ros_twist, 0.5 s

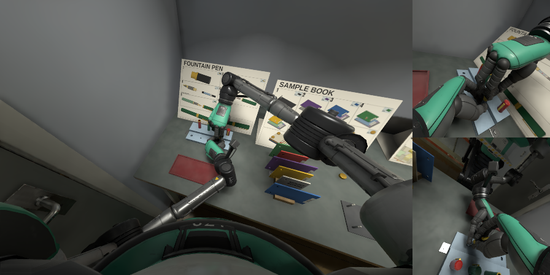R 485 -58 90, 0 -1 -100, -90 43 -1, 2, tips 15 39 124, 24 53 125, 7 57 126, -10 43 56, -22 41 51. L 481 -56 47, 77 -40 -50, -46 -89 1, 1, tips 15 -39 124, 23 -54 125, 6 -56 125, -10 -40 63, -21 -39 57. Base. Head 1 50. Camera 99 2 573, 60 1 -80, 2 -100 0

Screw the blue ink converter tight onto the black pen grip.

right_twist: {linear: {x: -0.002, y: -0.002, z: -0.002}, angular: {x: -0.01, y: -0.02, z: -2.07}}
right_gripper: {position: 0.000}
right_thumb: {thumb_x: 0.001, thumb_y: 0.007, thumb_z: -0.004}
right_index: {index_x: -0.001, index_y: -0.004, index_z: -0.001}
right_middle: {middle_x: -0.002, middle_y: -0.003, middle_z: -0.002}
right_ring: {ring_x: 0.000, ring_y: 0.000, ring_z: 0.000}
right_little: {little_x: 0.000, little_y: 0.000, little_z: 0.000}
left_twist: {linear: {x: 0.000, y: 0.000, z: 0.000}, angular: {x: 0.00, y: 0.00, z: 0.00}}
left_gripper: {position: 0.000}
left_thumb: {thumb_x: 0.000, thumb_y: 0.000, thumb_z: 0.000}
left_index: {index_x: 0.001, index_y: 0.003, index_z: 0.001}
left_middle: {middle_x: -0.001, middle_y: 0.004, middle_z: -0.002}
left_ring: {ring_x: 0.000, ring_y: 0.000, ring_z: -0.008}
left_little: {little_x: -0.001, little_y: -0.002, little_z: -0.006}
cmd_vel: {linear: {x: 0.000, y: 0.000}, angular: {z: 0.000}}
head: {pan: 0.00, tilt: 0.00}
